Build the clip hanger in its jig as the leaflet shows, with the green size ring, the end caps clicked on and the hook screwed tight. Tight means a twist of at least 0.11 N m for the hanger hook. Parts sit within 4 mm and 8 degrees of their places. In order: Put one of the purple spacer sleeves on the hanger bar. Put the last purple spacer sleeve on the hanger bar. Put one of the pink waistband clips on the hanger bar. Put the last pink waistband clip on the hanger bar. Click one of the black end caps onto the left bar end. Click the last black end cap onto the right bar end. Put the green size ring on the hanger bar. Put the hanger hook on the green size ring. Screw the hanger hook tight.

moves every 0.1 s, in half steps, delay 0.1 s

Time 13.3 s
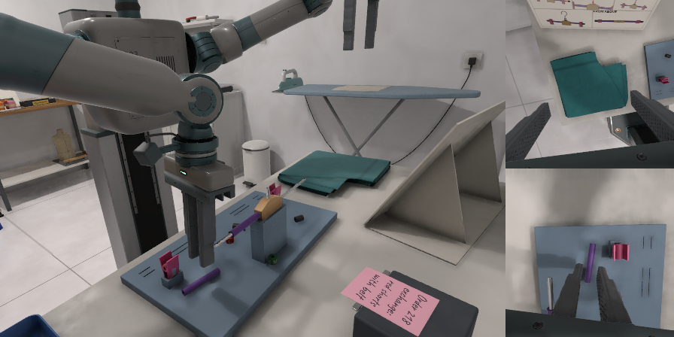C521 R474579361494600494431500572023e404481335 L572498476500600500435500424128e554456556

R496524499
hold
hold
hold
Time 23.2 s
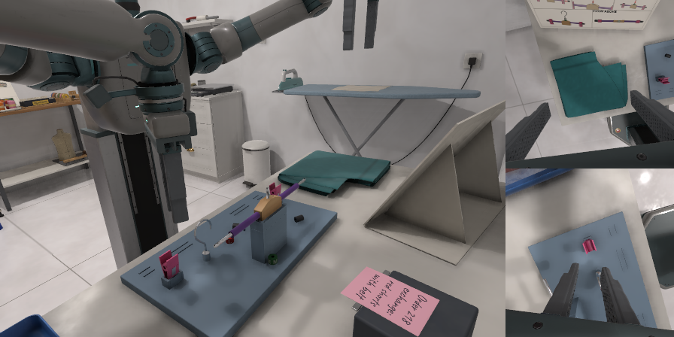C521 R464560366499600500452500587035e390471335 L572498476500600500435500424128e554456556

R470570489500438500500
R480544489500454500500
R486524488500466500500
R494516491500480498500
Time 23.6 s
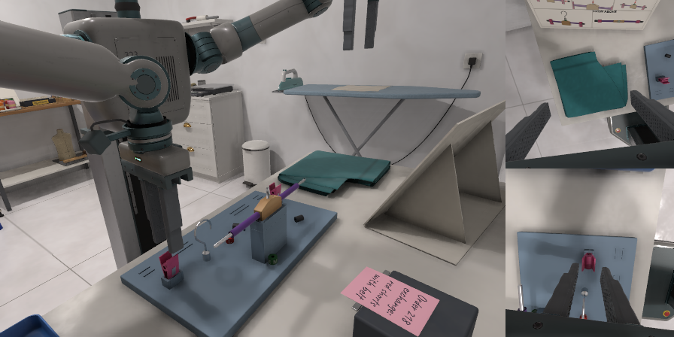C521 R460571364499600500426500567035e385479333 L572498476500600500435500424128e554456556

R497516494500490500500
R498512498500496500500
hold
hold
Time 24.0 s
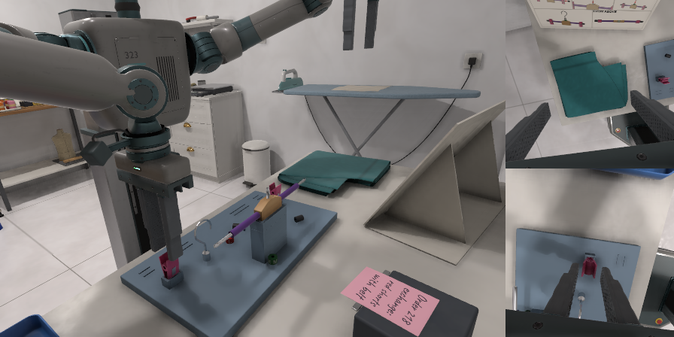C521 R459574363499600500420500559035e384481333 L572498476500600500435500424128e554456556

R498498500
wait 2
R500514500
R500530500
R498538500
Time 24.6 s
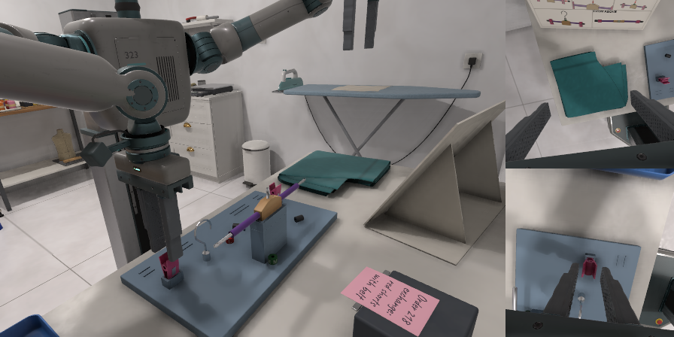C521 R459575362500600500420500559035e384481333 L572498476500600500435500424128e554456556

R498534500
R498520500
hold
R498502502
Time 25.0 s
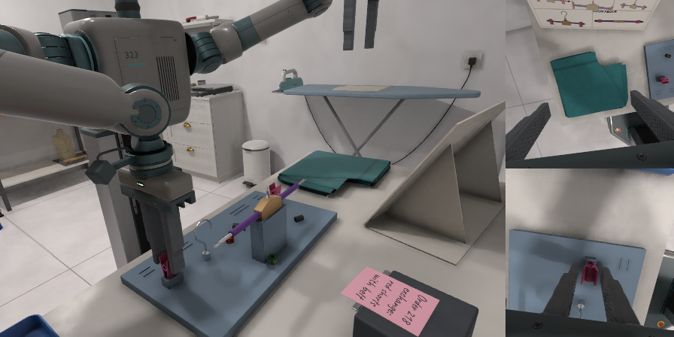C521 R459581362499600500420500559035e385484332 L572498476500600500435500424128e554456556

R498500502
R498500502500500498465
Re504494501
hold
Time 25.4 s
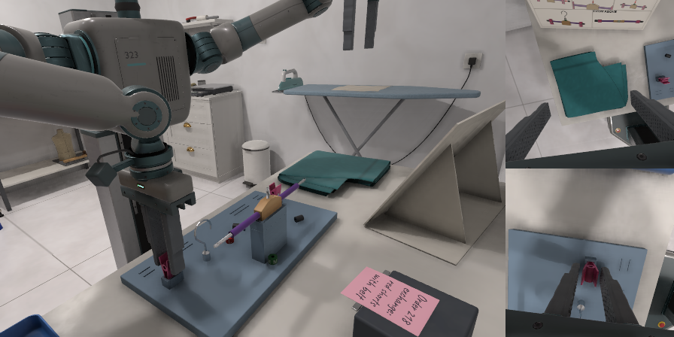C521 R460581362500600500420500559022e385485332 L572498476500600500435500424128e554456556

hold
hold
hold
R498482500
R498466500
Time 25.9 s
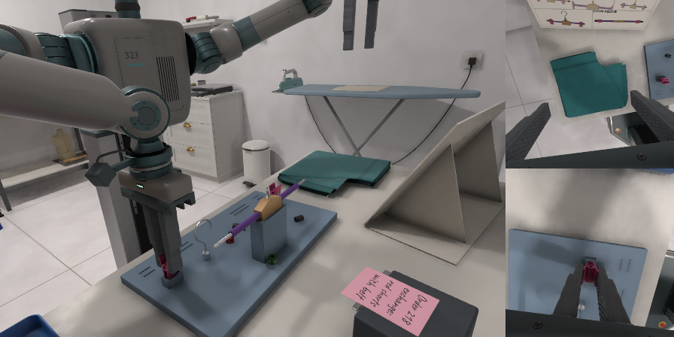C521 R460581362500600500420500559021e385484333 L572498476500600500435500424128e554456556

R502452498
R507450491
R524456474
R546462456
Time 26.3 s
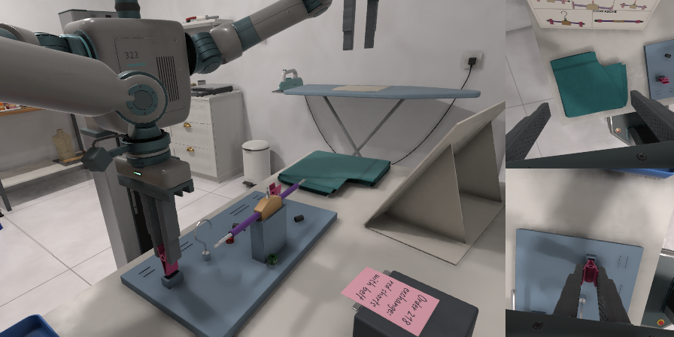C521 R460575362500600500419500559021e384481333 L572498476500600500435500424128e554456556

R566468443
R577470437e562488508
R572472446e558486509
R561476462
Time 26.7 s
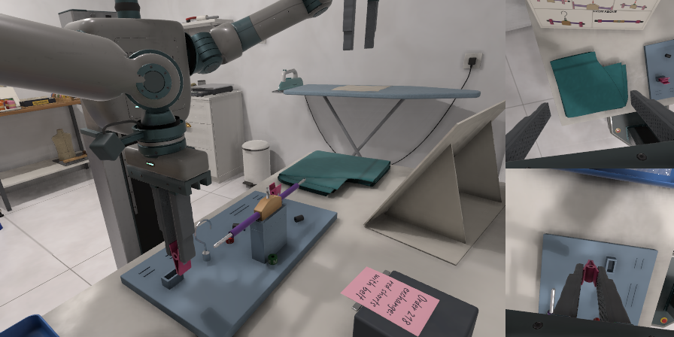C521 R470569353500600500420499559021e390479334 L572498476500600500435500424128e554456555

R542484483
R526490498
R513496504
hold
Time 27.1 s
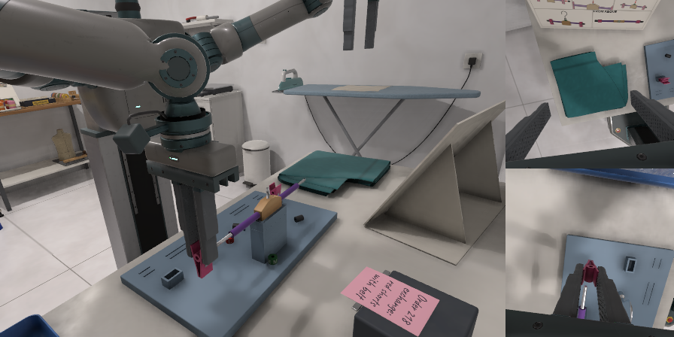C521 R478566348500600500420500559021e397477335 L572498476500600500435500424128e554456556

hold
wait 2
R498498502
R501496504500500502500
R503496506
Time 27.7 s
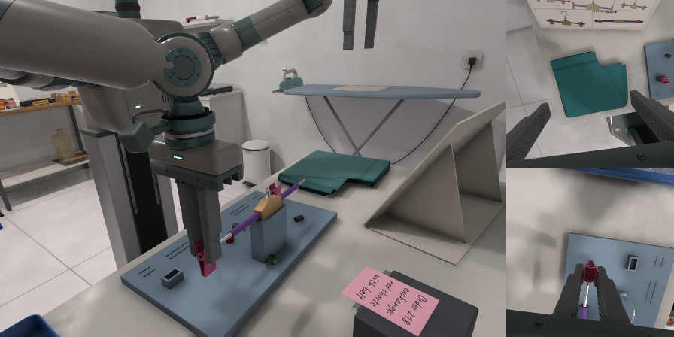C521 R479566349500600500420500559021e397477335 L572498476500600500435500424128e554456556

R506498509
R506498511
R506498511
R506498511
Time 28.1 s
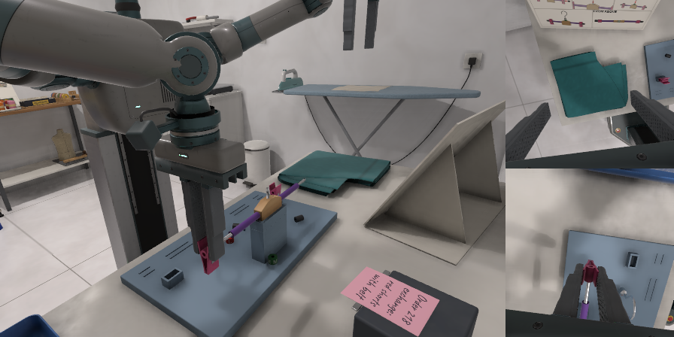C521 R480566350499600500420499559021e399477335 L572498476500600500435500424128e554456556

R506498511
R506498513
R506498513
R506498511
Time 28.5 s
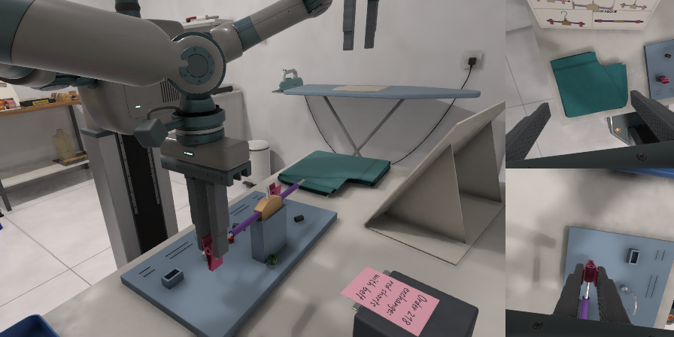C521 R482566352499600500420499559021e401477335 L572498476500600500435500424128e554456556

R506498511
R506498511
R506498513
R506498513
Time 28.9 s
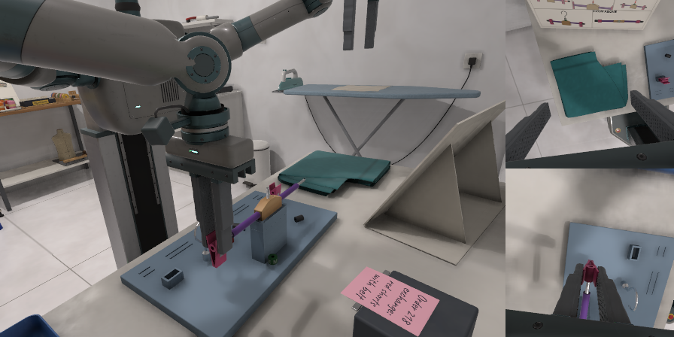C521 R483566354499600500420499559021e403477336 L572498476500600500435500424128e554456556

R506498511
R506498511
R506498511
R506498511
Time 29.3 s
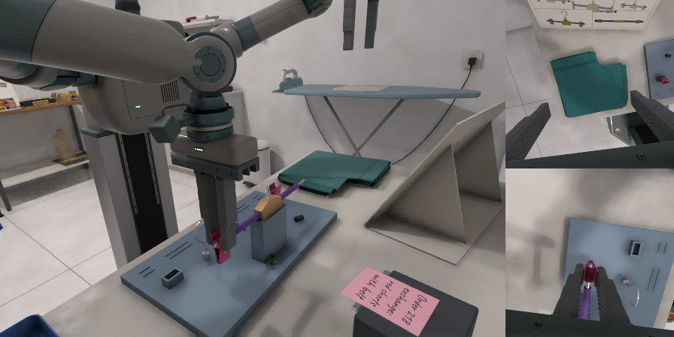C521 R484566356499600500420499559021e404477336 L572498476500600500435500424128e554456556

R506498511
R504498510
hold
hold
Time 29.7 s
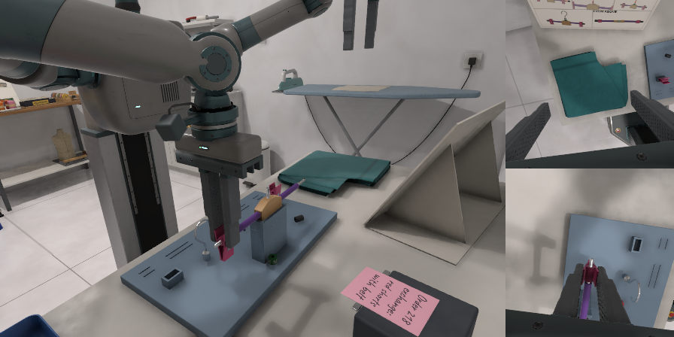C521 R486566357499600500420499559021e406476337 L572498476500600500435500424128e554456556

hold
hold
hold
hold
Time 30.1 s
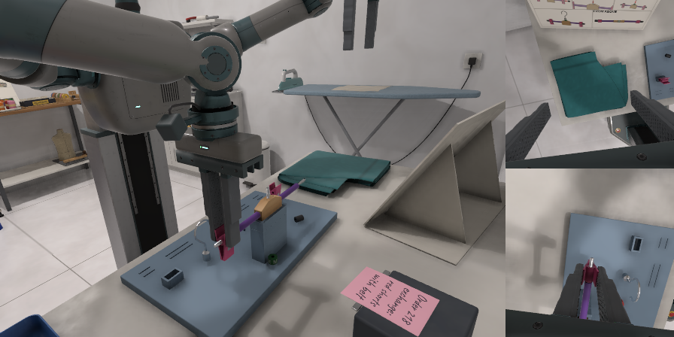C521 R486566358499600500420499559021e406476337 L572498476500600500435500424128e554456556

hold
hold
hold
hold
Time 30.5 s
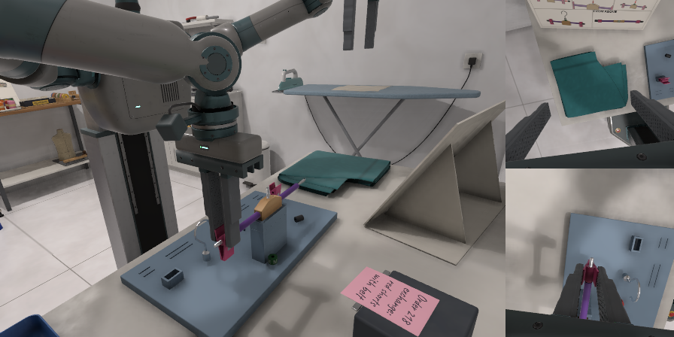C521 R486566357499600500420499559021e406476337 L572498476500600500435500424128e554456556

hold
hold
hold
hold
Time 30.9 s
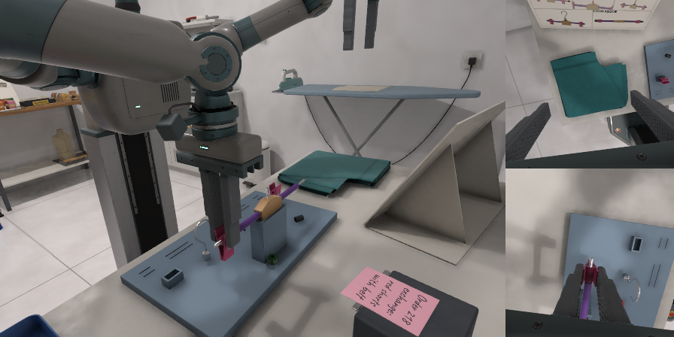C521 R486566357499600500420499559021e406476337 L572498476500600500435500424128e554456556

hold
hold
hold
hold
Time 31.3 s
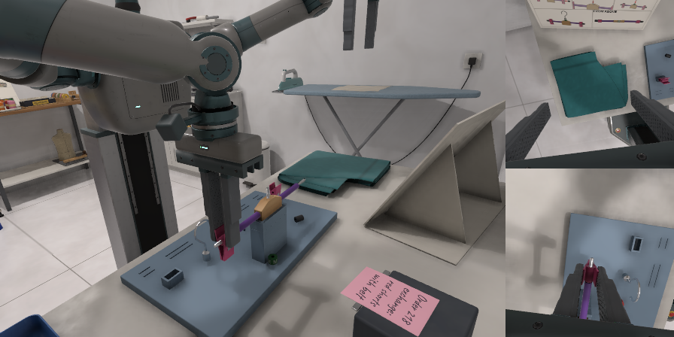C521 R486566357499600500420499559021e406476337 L572498476500600500435500424128e554456556

hold
hold
hold
hold
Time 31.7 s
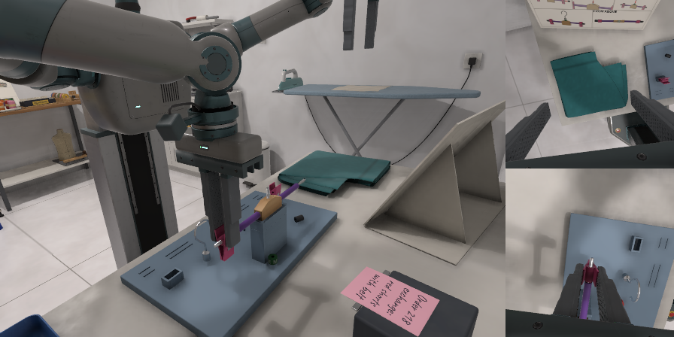C521 R486566357499600500420499559021e406476337 L572498476500600500435500424128e554456556

hold
hold
hold
hold
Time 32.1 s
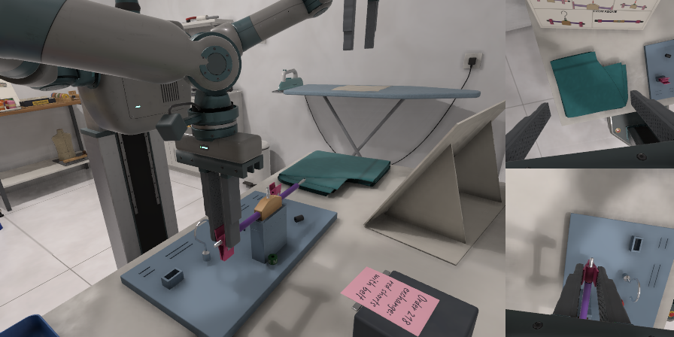C521 R486566357499600500420499559021e406476337 L572498476500600500435500424128e554456556

hold
hold
hold
hold
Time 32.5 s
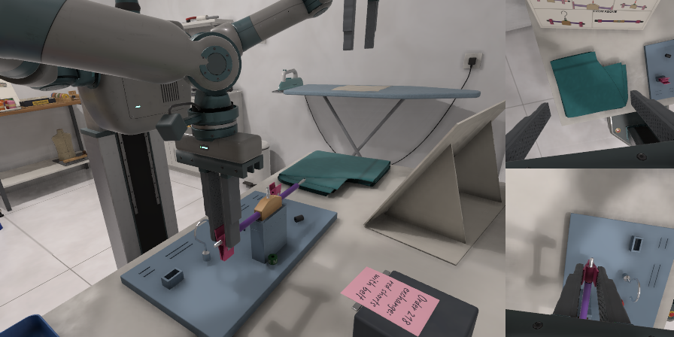C521 R486566357499600500420499559021e406476337 L572498476500600500435500424128e554456556

hold
hold
hold
hold
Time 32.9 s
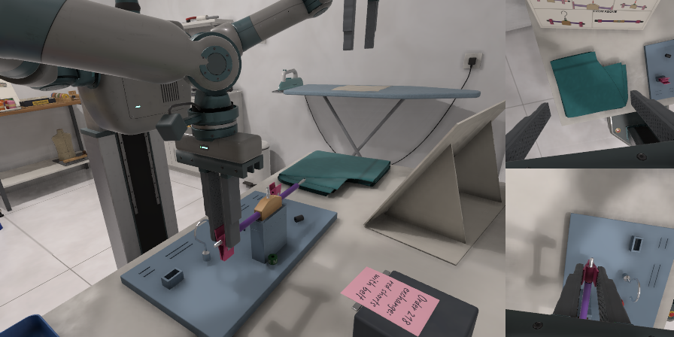C521 R486566357499600500420499559021e406476337 L572498476500600500435500424128e554456556

hold
hold
hold
hold
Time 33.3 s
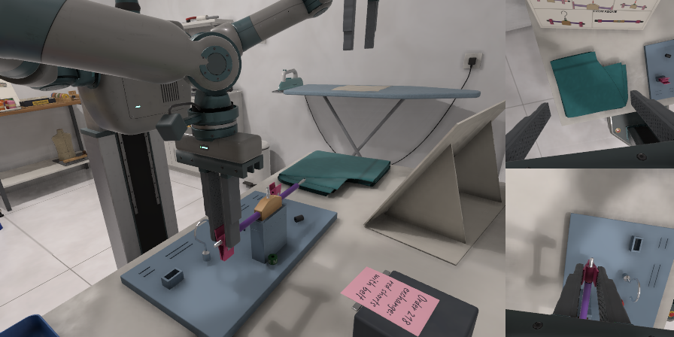C521 R486566357499600500420499559021e406476337 L572498476500600500435500424128e554456556

hold
hold
hold
hold
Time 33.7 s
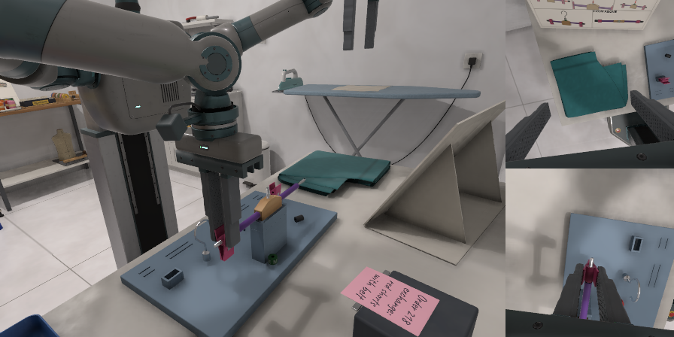C521 R486566357499600500420499559021e406476337 L572498476500600500435500424128e554456556

hold
R498498500500500500511
hold
hold
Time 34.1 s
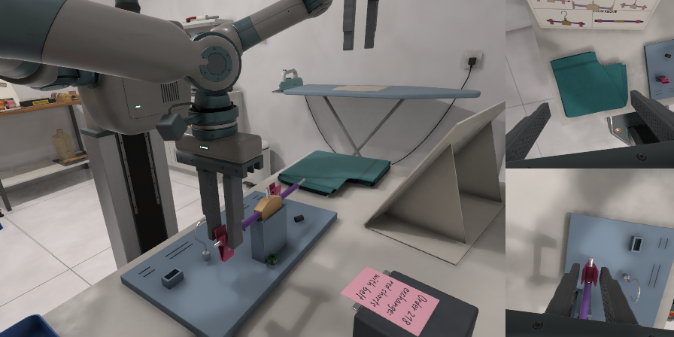C521 R486566357499600500420499559032e406476337 L572498476500600500435500424128e554456556

hold
R498496502
R500482502
R501464504
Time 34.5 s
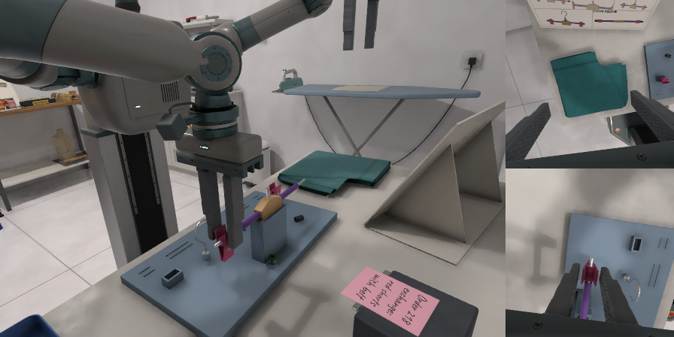C521 R486565358499600500420499559032e406476337 L572498476500600500435500424128e554456556

R503444508e503468508
R507432517
R514428536
R522432561500500500503
